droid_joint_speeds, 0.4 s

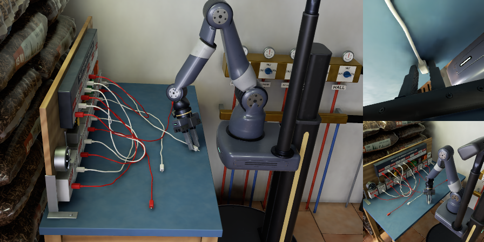R joints -5 33 120 30 52 -152, 284 107 17, -35 36 -87, -73 -68 1, 22. Torso joints 484. Base. Camera 448 1558 900, -7 -88 -47, -100 4 6

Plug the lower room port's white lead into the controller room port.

[0.00, 0.01, -0.01, 0.00, 0.00, 0.00, 1.00, 0.000, 0.000, 0.000, 0.000]
